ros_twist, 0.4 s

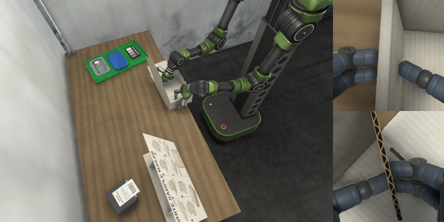R 640 -101 13, 30 -34 -89, -62 -78 8, 0, tips 0 -5 124, 12 8 130, -12 10 131. L 613 116 36, 58 2 -82, 4 -100 0, 20, tips 0 18 128, 12 -19 130, -12 -19 131. Base. Camera 856 775 1114, -13 -50 -86, -94 34 -5

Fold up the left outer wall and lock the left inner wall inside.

right_twist: {linear: {x: 0.000, y: 0.000, z: 0.000}, angular: {x: 0.00, y: 0.00, z: 0.00}}
right_gripper: {position: 0.000}
right_thumb: {thumb_x: 0.000, thumb_y: 0.000, thumb_z: 0.000}
right_index: {index_x: 0.000, index_y: 0.000, index_z: 0.000}
right_middle: {middle_x: 0.000, middle_y: 0.000, middle_z: 0.000}
left_twist: {linear: {x: 0.000, y: 0.000, z: 0.000}, angular: {x: 0.00, y: 0.00, z: 0.00}}
left_gripper: {position: 0.000}
left_thumb: {thumb_x: 0.000, thumb_y: -0.010, thumb_z: 0.002}
left_index: {index_x: 0.000, index_y: 0.011, index_z: 0.002}
left_middle: {middle_x: 0.000, middle_y: 0.011, middle_z: 0.002}
cmd_vel: {linear: {x: 0.000, y: 0.000}, angular: {z: 0.000}}
